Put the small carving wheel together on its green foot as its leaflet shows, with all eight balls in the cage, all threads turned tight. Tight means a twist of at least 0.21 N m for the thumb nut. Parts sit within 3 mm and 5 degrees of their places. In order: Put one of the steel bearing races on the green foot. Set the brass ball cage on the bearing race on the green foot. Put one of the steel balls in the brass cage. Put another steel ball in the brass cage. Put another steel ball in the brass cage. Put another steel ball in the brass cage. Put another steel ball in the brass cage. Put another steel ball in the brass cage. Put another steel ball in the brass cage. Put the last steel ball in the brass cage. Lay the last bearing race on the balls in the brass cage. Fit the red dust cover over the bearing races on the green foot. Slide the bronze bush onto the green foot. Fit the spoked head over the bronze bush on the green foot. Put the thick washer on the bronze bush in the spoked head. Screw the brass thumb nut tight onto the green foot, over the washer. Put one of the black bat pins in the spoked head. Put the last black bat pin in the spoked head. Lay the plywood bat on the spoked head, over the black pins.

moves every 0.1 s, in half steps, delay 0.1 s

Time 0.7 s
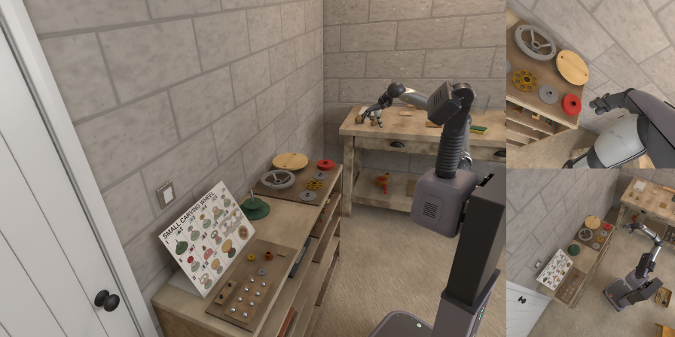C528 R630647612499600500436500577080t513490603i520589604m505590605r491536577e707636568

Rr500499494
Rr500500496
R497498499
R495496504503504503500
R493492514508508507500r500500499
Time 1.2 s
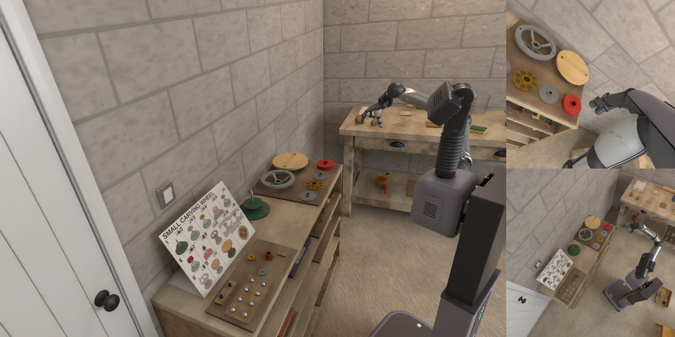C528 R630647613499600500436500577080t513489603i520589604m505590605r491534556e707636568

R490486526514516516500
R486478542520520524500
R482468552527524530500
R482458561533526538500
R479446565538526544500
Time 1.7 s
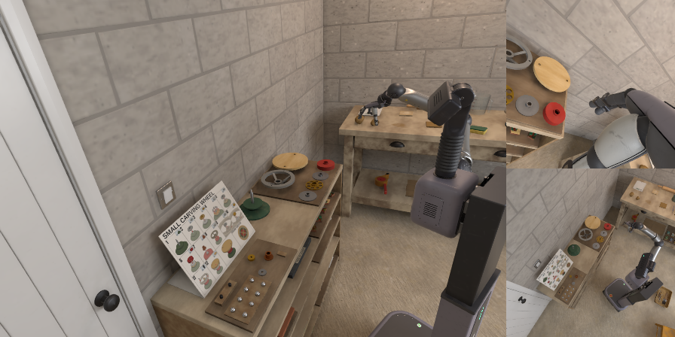C528 R628643620487599511446484583080t513489603i520589604m505590605r491534556e708636568

R478434563542524553500
R475420555546516558500e512506497
R472408544551506563500e514508496
R467400524553494564500e512508497
R462400500552480562500e512510497
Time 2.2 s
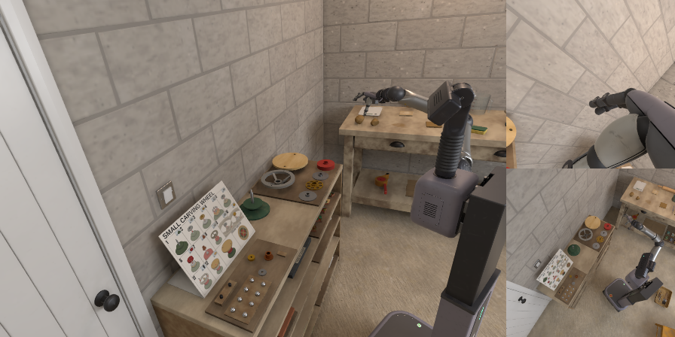C528 R621628635455578543475442577080t513489603i520589604m505590605r491534556e709638567

R456408472548464557500e513514499
R453422445543450546500e513514499
R452442423539438533500e510510498
R453464407532432518500e509506496
R458486403524430500500e505502498
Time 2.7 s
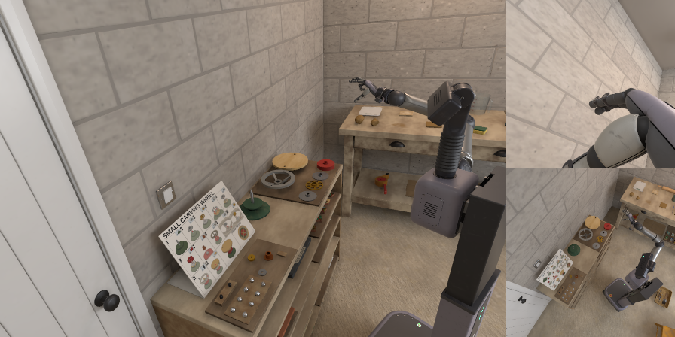C528 R610606626415533541487411544080t513489603i520589604m505590605r491534556e712640567

R467510407514434483500e503496497
R477536420504442465500e501494497
R488560435496452452500e498492496
R501582458487468438500e498490496
R516598482478484429500e497490497
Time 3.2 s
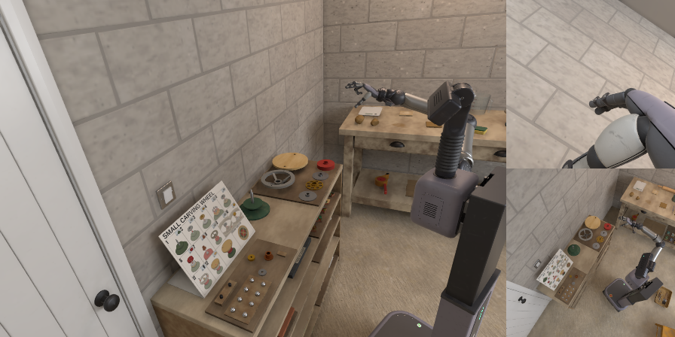C528 R604611608410544506459413526080t513489603i520589604m505590605r491534556e712639566

R535604504474502424500e498490496
R553604524471520421500e498488495
R569594541470536424500e498486495
R583582552472550429500e498486495
R592568557475562436500e498488495
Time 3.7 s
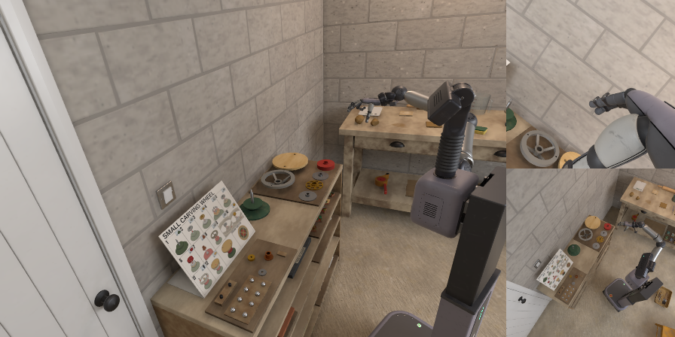C528 R614635610448585494421454542080t513489603i520589604m505590605r491534556e712637565

R597552559481568443500e498490495
R598536556485572452500e495490498
R596522551491572460500e498490496
R590512543494568468500e498492496
R582504535499562474500e498492496
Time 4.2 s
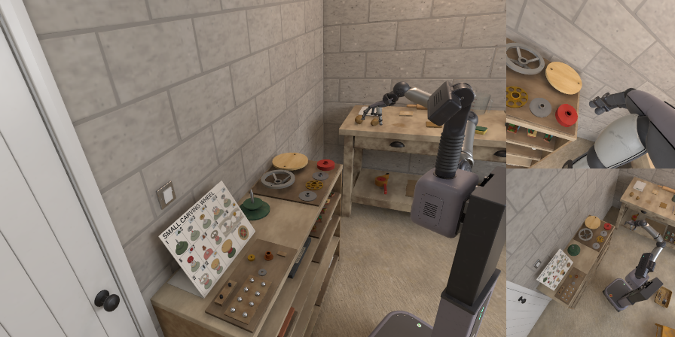C528 R636647623484599496443494582080t513489603i520589604m505590605r491534556e712635564

R570498528502554479500e498494496
R556494521501544484500e498494496
R539494513501532488500e497496499
R525496506501522493500
R512498501
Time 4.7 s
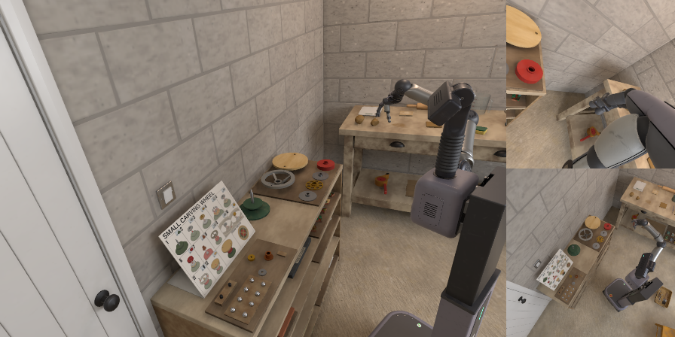C528 R652647630498600499479501598080t513489603i520589604m505590605r491534556e711633563

hold
R499498498502500499500
hold
R497498499
hold
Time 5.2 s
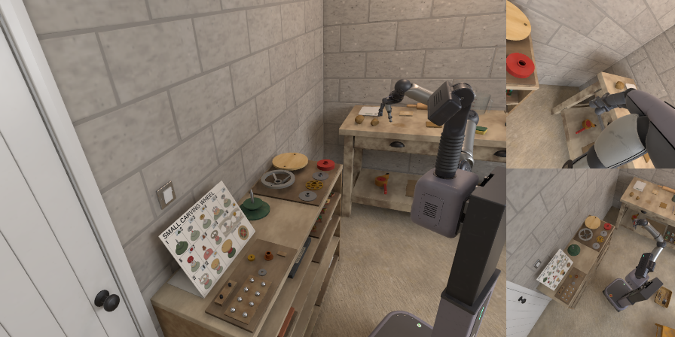C528 R654647630500600500484500599080t513489603i520589604m505590605r491534556e712633563

hold
R497498497
R496496495
hold
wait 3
B502501501
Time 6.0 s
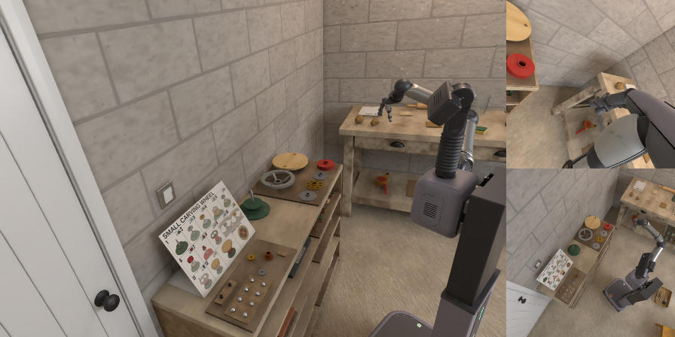C528 R653647630500600500483500599080t513489603i520589604m505590605r491534556e711633563

B509503503
B521507506
B533511510
B544515514
B552518517
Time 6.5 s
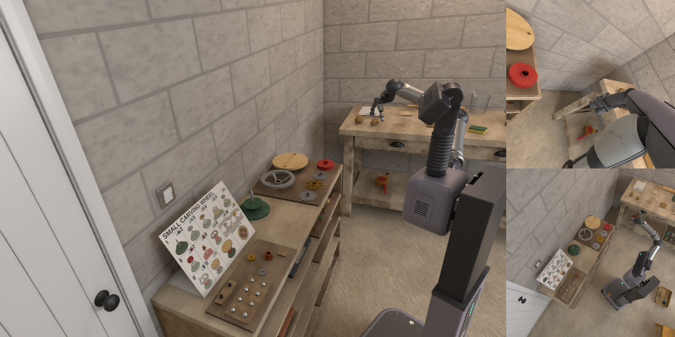C528 R641647635499600500481500598080t513489603i520589604m505590605r491534556e702633569

B558520519
B560520519
B560520519
B557520518
B552518517
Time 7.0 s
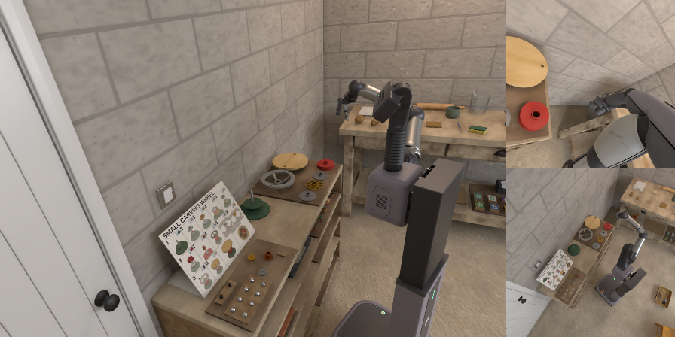C528 R597647652500600500474500596080t513489603i520589604m505590605r491534556e661633591

B544515514
B534511511
B522507507
B510503503
hold
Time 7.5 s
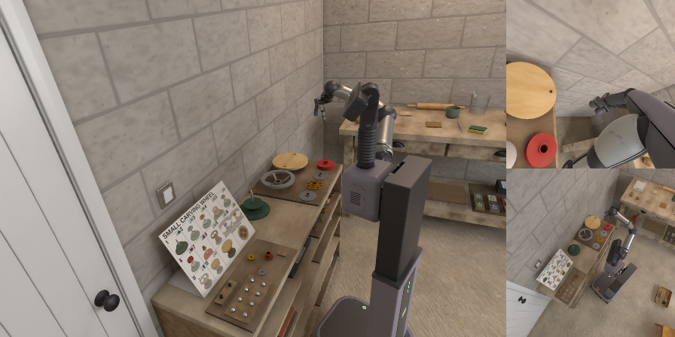C528 R576647659500600500470500596080t513489603i520589604m505590605r491534556e643633599

hold
hold
hold
hold
hold
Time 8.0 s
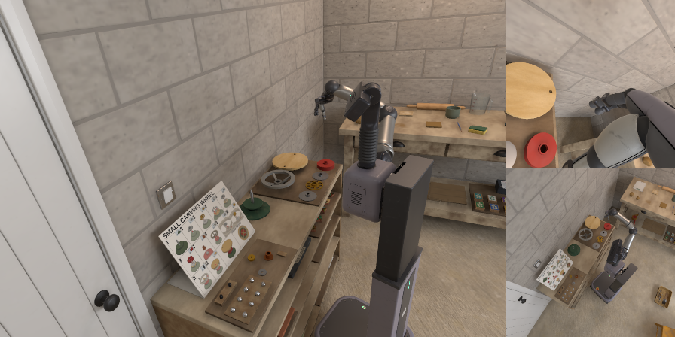C528 R576647658500600500470500596080t513489603i520589604m505590605r491534556e643633600

hold
R498520496t500503501i500495501m500497500e507516506
R498546496t500511501i500486501m500488500e513538514
R497578499t500512501i500486501m500488500e521564521
R500600500t500512500i500489500m500488500
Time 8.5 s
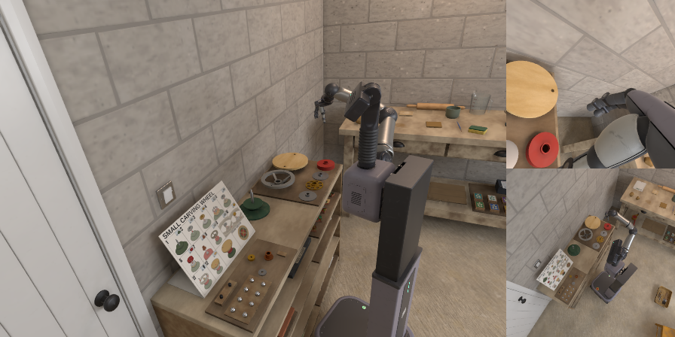C528 R576652658500600500470500596071t513496605i520579606m505582605r491534556e644635601

R500616500t500511500i500496500m500489500
R500622496t500505500i500496500m500495500
R498624496t500505500i500496500m500495500
R498626496t500508500r500500499
R499626498t500502500m500498500r501500500
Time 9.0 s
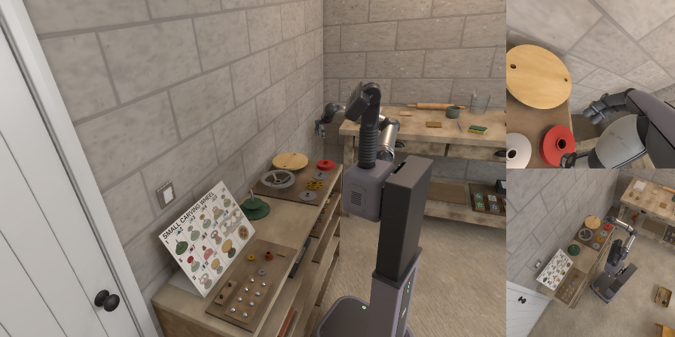C528 R576678658500600500471500596048t513509605i520569606m505570605r491534555e649650603

R498626496t500507499i500496499m500495499r500500499
R498626496t500498500i500500499m500500499r500500501
R499626498500498500500i500501500m500501500
R499626498
R499624498
